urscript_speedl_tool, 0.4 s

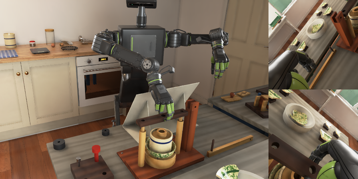R 140 475 890, 0 100 0, 47 0 -88, 33, tips 15 23 124, 24 70 125, 7 70 125, -10 43 56, -22 42 50. L 449 385 1209, 0 100 0, -5 0 100, 54, tips 15 -12 124, 24 -81 126, 6 -82 125, -10 -40 66, -22 -39 60. Base. Camera 1483, 1 37 93, 100 -3 0

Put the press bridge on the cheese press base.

speedl(in_tool([0.001, -0.001, 0.015, 0.00, 0.00, 0.00]), a=5) # right
rq_move(208) # right
set_thumb([0.000, 0.000, 0.000]) # right
set_index([0.000, 0.000, 0.000]) # right
set_middle([0.000, 0.000, 0.000]) # right
set_ring([0.000, 0.000, 0.000]) # right
set_little([0.000, 0.000, 0.000]) # right
speedl(in_tool([0.000, 0.000, 0.000, 0.00, 0.00, 0.00]), a=5) # left
rq_move(110) # left
set_thumb([0.000, 0.000, 0.000]) # left
set_index([0.000, 0.000, 0.000]) # left
set_middle([0.000, 0.000, 0.000]) # left
set_ring([0.000, 0.000, 0.000]) # left
set_little([0.000, 0.000, 0.000]) # left
set_base([0.000, 0.000, 0.000])
